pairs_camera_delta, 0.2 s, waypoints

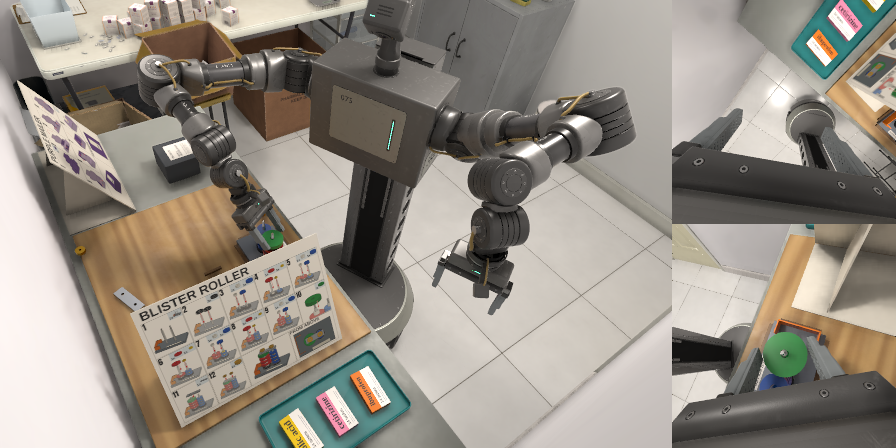R -171 34 1241, 45 76 48, -44 65 -62, 63. L 260 142 937, -8 66 75, -86 -42 28, 110. Base. Camera 1090, 8 -66 -75

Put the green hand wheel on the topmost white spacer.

R: position x=+0 y=-1 z=+0 grip=+2 | L: position x=+0 y=+0 z=+0 | base forward=+0 left=+0 turn_left=+0.0
